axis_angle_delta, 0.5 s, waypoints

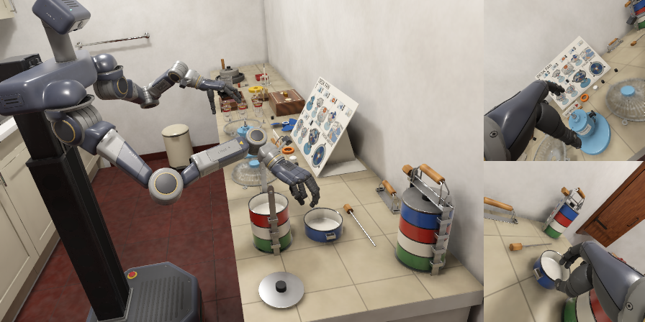R 688 -333 885, 20 -27 -94, 56 -75 34, 30, tips 15 24 124, 24 69 125, 6 69 125, -10 40 66, -21 39 60. L 512 219 1032, 33 -7 -94, -92 19 -34, 96, tips 15 12 123, 23 -106 124, 6 -106 125, -10 -40 66, -21 -39 60. Base. Camera 464 -1154 1471, 5 89 -46, 99 -12 -12

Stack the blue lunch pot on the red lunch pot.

right position: 0.0 -0.1 -0.8; gripper: 3.0; thumb: 0.0 0.0 0.0; index: 0.0 0.0 0.0; middle: -0.1 0.0 -0.1; little: 0.0 0.0 0.0
left position: 0.0 0.0 0.0; thumb: 0.0 0.0 0.0; index: -0.1 0.0 0.0; middle: 0.0 0.0 0.0; ring: 0.0 0.0 0.0; little: 0.0 0.0 0.1
